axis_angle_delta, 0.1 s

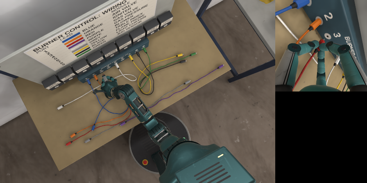R 568 106 54, 78 0 -63, 32 -87 39, 6, tips 0 -14 152, 4 2 147, -13 8 152. Base. Camera 269 62 1281, 11 -6 -99, -51 -86 0

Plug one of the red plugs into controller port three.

position: 0.0 0.0 0.0; rotation: 0.13 0.43 -0.90 0.1; gripper: 0.0; thumb: 0.0 0.7 -0.3; index: 0.2 0.1 0.1; middle: 0.9 -0.6 -0.5
base: 0.0 0.0 0.0
